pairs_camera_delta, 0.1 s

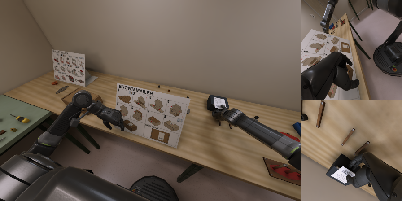R 494 56 709, 33 -58 74, -3 78 63, 23, tips 15 29 124, 23 66 125, 6 66 125, -10 40 66, -21 39 60. L -186 151 543, 0 71 70, -99 -10 10, 34, tips 15 -13 124, 15 -80 125, 6 -43 74, -10 -40 66, -22 -39 60. Base. Head 18 44. Camera 612, 0 -71 -70

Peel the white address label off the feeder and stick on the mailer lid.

R: position x=+2 y=-5 z=+5 grip=+2 thumb thumb_x=+0 thumb_y=-1 thumb_z=+0 index index_x=+0 index_y=+0 index_z=+0 middle middle_x=+0 middle_y=+0 middle_z=+0 ring ring_x=+0 ring_y=+0 ring_z=+0 little little_x=+0 little_y=+0 little_z=+0 | L: position x=+0 y=+0 z=+0 rotation rx=+0.1 ry=+0.0 rz=+0.0 grip=-1 thumb thumb_x=+0 thumb_y=+0 thumb_z=+1 index index_x=+0 index_y=+0 index_z=+0 middle middle_x=+0 middle_y=+0 middle_z=+0 ring ring_x=+0 ring_y=+0 ring_z=+0 little little_x=+1 little_y=+0 little_z=-1 | base forward=+0 left=+0 turn_left=+0.0
